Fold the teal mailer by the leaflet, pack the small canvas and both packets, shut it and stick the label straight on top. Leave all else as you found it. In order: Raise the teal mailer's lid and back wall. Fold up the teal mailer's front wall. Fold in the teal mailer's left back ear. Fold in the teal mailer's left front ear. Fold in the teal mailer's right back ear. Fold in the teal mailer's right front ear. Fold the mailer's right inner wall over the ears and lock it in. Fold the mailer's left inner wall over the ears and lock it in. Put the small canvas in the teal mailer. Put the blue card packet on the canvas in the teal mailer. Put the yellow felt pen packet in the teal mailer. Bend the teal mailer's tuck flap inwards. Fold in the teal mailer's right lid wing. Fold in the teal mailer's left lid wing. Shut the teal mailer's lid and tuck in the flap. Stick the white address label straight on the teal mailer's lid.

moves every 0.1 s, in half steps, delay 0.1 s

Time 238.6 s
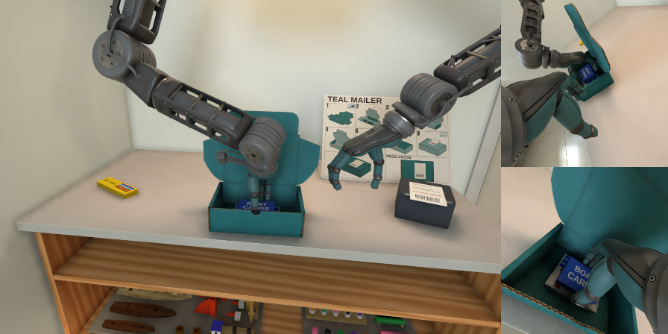C521 R505589409500600500509500600069t515504625i521589625m504589625r487590622e433504415 L561566396500600500600500491070t515496625i521411626m504410626r487410621e655463400

R504460495
R502442491
R491436489t500498500i500502500m500502500r500501500
R466448481500502500500
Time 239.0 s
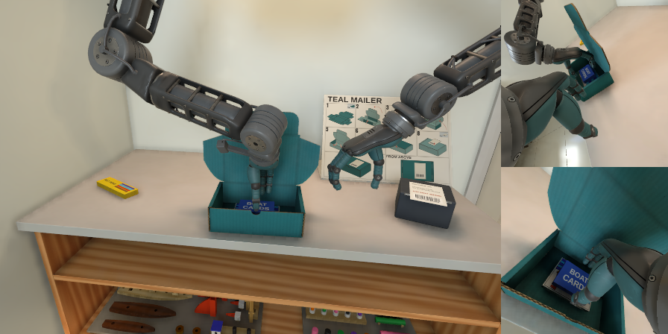C521 R506581408500600500509500600069t515505625i521589625m504589625r487590622e430503414 L561566396500600500600500491070t515496625i521411626m504410626r487410621e655463400

R442464473500504500500t500499500
R414480464502508501500
R398488461502512501500
R386496461500516500500
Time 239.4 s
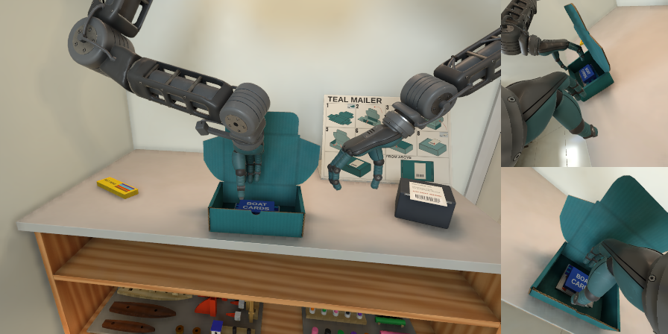C521 R495573403500600500512500599072t515503625i521591625m504591625r487591622e420498414 L561566396500600500600500491070t515496625i521411626m504410626r487410621e655463400

R380500467500516500500
R378502481500516500500
R382500498500516500500
R390498523500516500500
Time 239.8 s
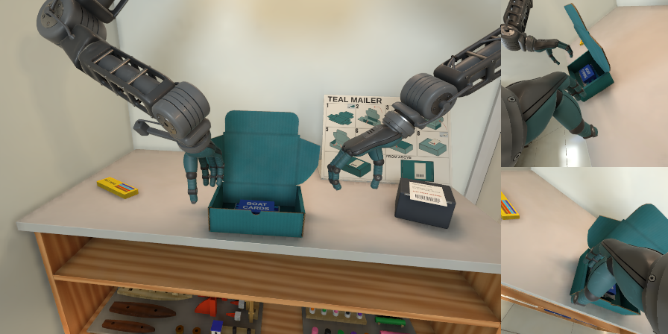C521 R470572396500600500523500597072t515503625i521591625m504591625r487591622e404488418 L561566396500600500600500491070t515496625i521411626m504410626r487410621e655463400

R397498548500514500500
R400498574500514500500
R400500593500514500500
R400502599500514500500
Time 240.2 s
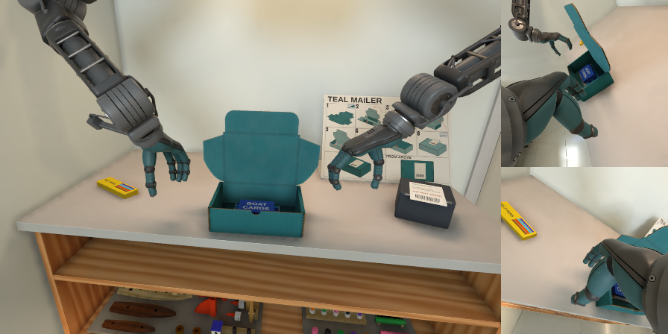C521 R448572405500600500533500594072t515503625i521591625m504591625r487591622e391473429 L561566396500600500600500491070t515496625i521411626m504410626r487410621e655463400

R400506596500516500500
R396514595500518500500
R391520593500518500500
R390524592500518500500
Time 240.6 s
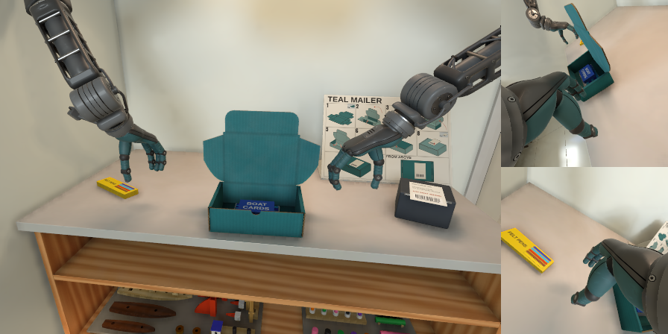C521 R427573425500600499544500590072t515503625i521591625m504591625r487591622e382454439 L561566396500600500600500491070t515496625i521411626m504410626r487410621e655463400

R392528586500518500500
R404526576500518500500
R425522562500514500500
R458512535
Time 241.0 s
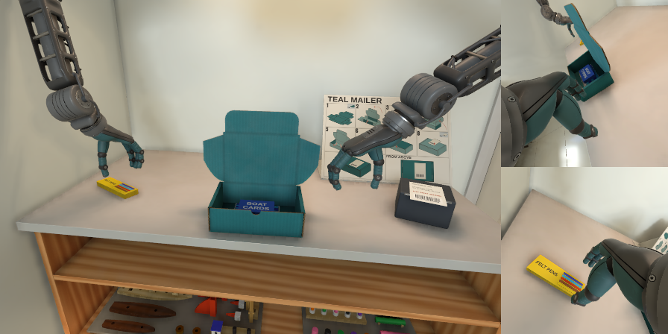C521 R405578443500600499555501583072t515503625i521591625m504591625r487591622e380445442 L561566396500600500600500491070t515496625i521411626m504410626r487410621e655463400

R487504512
hold
hold
hold
